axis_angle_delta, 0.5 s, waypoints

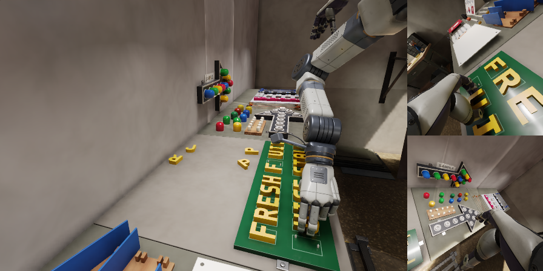R 516 59 461, 0 0 -100, 100 0 0, 96, tips 15 -12 123, 21 106 124, 4 106 125, -13 107 122, -28 104 102. L 23 452 28, 1 0 -100, 82 -58 1, 35, tips 15 -23 124, 24 -73 125, 6 -72 125, -10 -42 56, -22 -42 51. Base. Camera -345 784 413, 91 -22 -34, -25 -97 -3

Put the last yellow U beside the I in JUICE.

right position: 0.0 0.0 0.0
left position: -0.1 0.0 -0.4; rotation: 0.04 0.43 -0.90 0.1; gripper: 3.3; thumb: 0.0 0.1 0.0; index: 0.0 -0.1 0.0; middle: 0.0 -0.1 0.0; ring: 0.0 0.1 0.0; little: 0.1 0.0 0.0
base: 0.0 0.0 0.0
